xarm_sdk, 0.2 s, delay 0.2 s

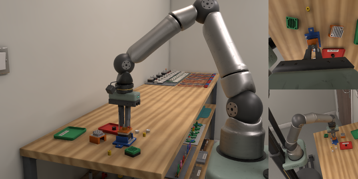R 458 54 78, 0 0 -100, 100 -10 0, 12. Camera 59 998 414, 35 -92 -20, -93 -36 0
arm.set_servo_cartesian([457.8, 54.1, 77.6, 180.0, -0.1, 84.5])
arm.set_gripper_position(93)

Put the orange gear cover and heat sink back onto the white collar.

arm.set_servo_cartesian([457.8, 54.1, 79.5, 179.9, -0.1, 84.4])
arm.set_gripper_position(217)
